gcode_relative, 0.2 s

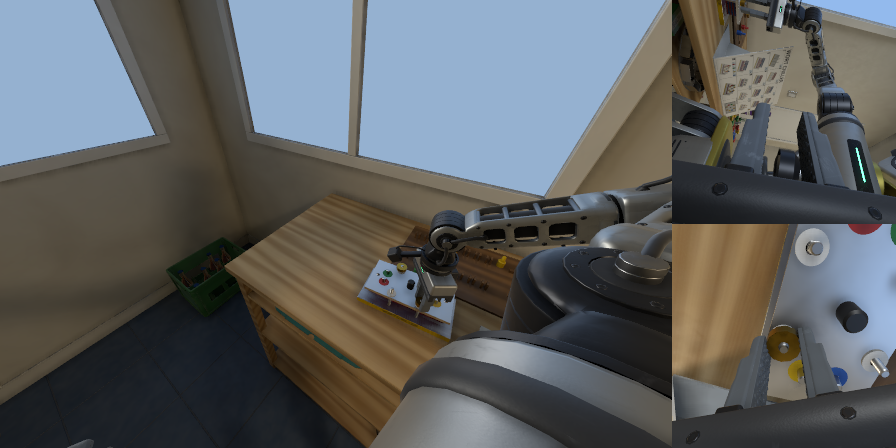R 209 -425 865, 0 0 -100, 74 -67 0, 25. L 302 102 1001, -32 -95 0, -1 0 100, 25. Base. Camera 105 -58 1324, 60 -54 -59, -67 -75 0

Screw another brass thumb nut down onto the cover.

T1 G91 G1 X0.0 Y0.0 Z0.0 A0.0 B0.0 C-0.2 S40.1
